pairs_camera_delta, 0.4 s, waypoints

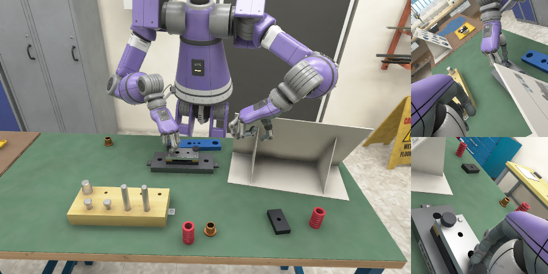R -123 31 970, -3 83 55, 53 48 -70, 15, tips 9 34 123, 24 61 124, 6 66 124, -10 43 56. L 127 8 787, -3 84 55, 100 8 -6, 35, tips 15 -13 110, 15 -81 111, 7 -44 75, -10 -41 66. Base. Camera 632, 3 -84 -55

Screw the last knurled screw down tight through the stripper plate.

R: position x=-1 y=+1 z=-2 rotation rx=+0.0 ry=+0.1 rz=+0.2 grip=-14 thumb thumb_x=+13 thumb_y=+18 thumb_z=-6 index index_x=-1 index_y=-5 index_z=-2 middle middle_x=-1 middle_y=-9 middle_z=-3 ring ring_x=+0 ring_y=+0 ring_z=+0 | L: position x=+0 y=+0 z=+0 rotation rx=+0.0 ry=-0.1 rz=-0.1 grip=+1 thumb thumb_x=-1 thumb_y=+0 thumb_z=+1 index index_x=+0 index_y=+0 index_z=+0 middle middle_x=+0 middle_y=+0 middle_z=+0 ring ring_x=+0 ring_y=+0 ring_z=+0 | base forward=+0 left=+0 turn_left=+0.0
